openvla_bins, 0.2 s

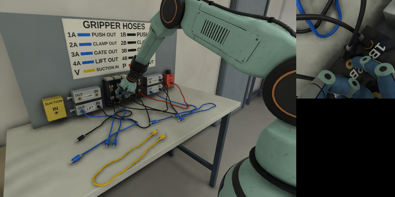R -155 -5 930, -43 66 61, -67 -69 28, 34, tips 0 29 102, 14 12 148, -28 5 144. Base. Camera 413, -1 -93 -37

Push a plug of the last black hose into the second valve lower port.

129 120 121 125 132 129 70 128 128 128 128 128 128 131 127 127 128 128 128
